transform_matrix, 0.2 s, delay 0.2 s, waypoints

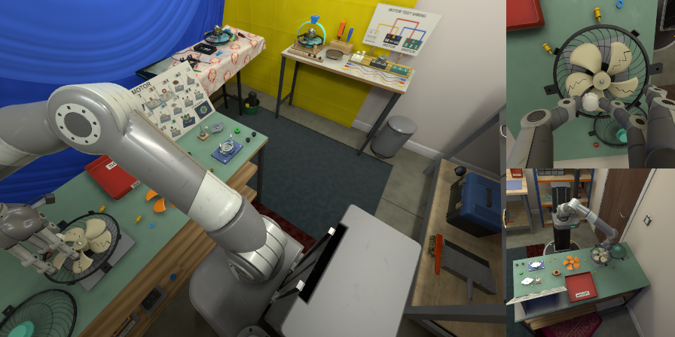R 578 346 164, 0 0 -100, -99 14 0, 26, tips 0 -26 175, 30 99 175, 0 23 178, -30 95 176. Base. Camera -14 100 777, 37 -46 -81, -78 -63 0
matrix: -0.141 -0.990 0.001 0.578 -0.990 0.141 0.001 0.346 -0.001 -0.001 -1.000 0.164; gripper: 0.026; thumb: 0.000 -0.026 0.175; index: 0.030 0.099 0.175; middle: 0.000 0.023 0.178; ring: -0.030 0.095 0.176
base: 0.000 0.000 0.000

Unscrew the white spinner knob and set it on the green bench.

matrix: -0.425 -0.905 0.013 0.631 -0.905 0.425 0.009 0.337 -0.014 -0.008 -1.000 0.164; gripper: 0.011; thumb: 0.000 -0.015 0.172; middle: 0.000 0.006 0.171
